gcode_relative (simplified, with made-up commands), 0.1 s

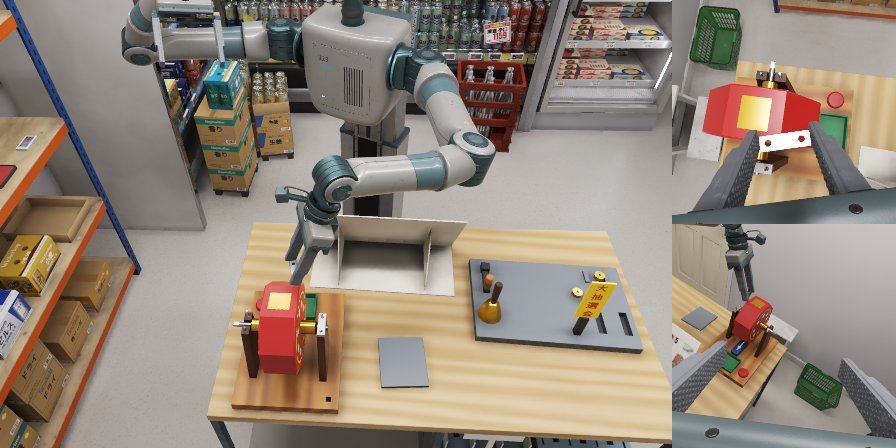R 511 -198 610, 66 56 -51, 72 -66 20, 128. L 769 222 342, 24 -30 -92, -76 -65 1, 57. Base. Camera 1337 666 1216, -60 -35 -72, -48 88 -3

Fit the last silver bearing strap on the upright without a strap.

T2 G91 G1 X17.1 Y-15.3 Z3.8 A-0.3 B0.0 C-2.6 S47.4
